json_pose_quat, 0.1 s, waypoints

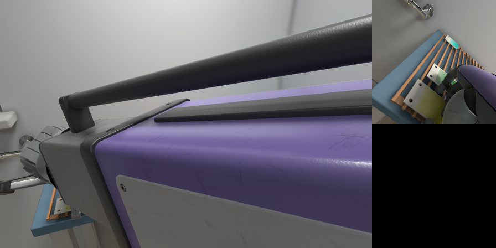R 633 315 7, 0 0 -100, 100 0 0, 25, tips 16 18 106, 17 79 105, 6 36 87, -8 32 78, -18 32 70. Base. Camera 192 208 396, 84 -29 -45, -33 -94 -1
{"arm": {"position": [0.633, 0.315, 0.007], "rotation": [0.000, -0.707, -0.707, -0.001], "gripper": 0.025, "thumb": [0.016, 0.018, 0.106], "index": [0.017, 0.079, 0.105], "middle": [0.006, 0.036, 0.087], "ring": [-0.008, 0.032, 0.078], "little": [-0.018, 0.032, 0.070]}, "base": [0.000, 0.000, 0.000]}

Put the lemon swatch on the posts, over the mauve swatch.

{"arm": {"position": [0.633, 0.315, 0.005], "gripper": 0.017, "thumb": [0.017, 0.022, 0.104], "index": [0.017, 0.075, 0.105], "middle": [0.006, 0.036, 0.086], "little": [-0.018, 0.033, 0.070]}}
